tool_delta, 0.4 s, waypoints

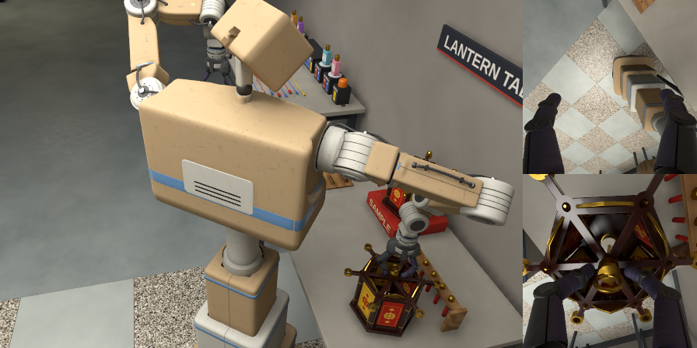R 434 1026 831, 0 100 0, 97 0 -23, 38, tips 0 -28 146, 0 27 146. L -132 686 1304, 0 100 0, 90 0 -44, 126, tips 0 75 146, 0 -74 147. Base. Camera 1231, 1 62 79, 100 -2 0

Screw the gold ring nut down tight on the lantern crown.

R500500500500500500490t500505500i500496500 L500500500500500500500 B500500500
